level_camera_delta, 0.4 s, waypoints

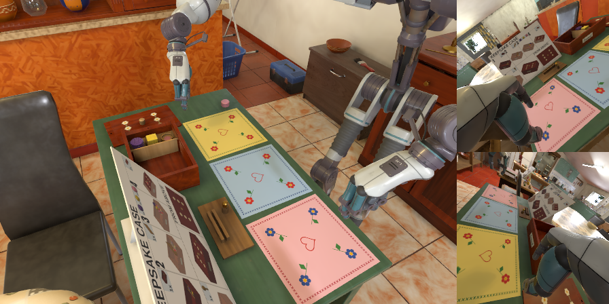R -156 568 918, 3 100 -1, -2 -1 -100, 32, tips 21 22 153, 22 94 154, 9 54 93. L 306 541 408, -1 100 1, 95 0 31, 32, tips 21 -22 153, 22 -95 155, 8 -55 93. Base. Camera 695, 0 67 74, 100 0 0

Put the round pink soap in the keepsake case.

R610513625501492490499t500499500i500500500m500500499 L500500500500500500501t499500500i500499500m500500500
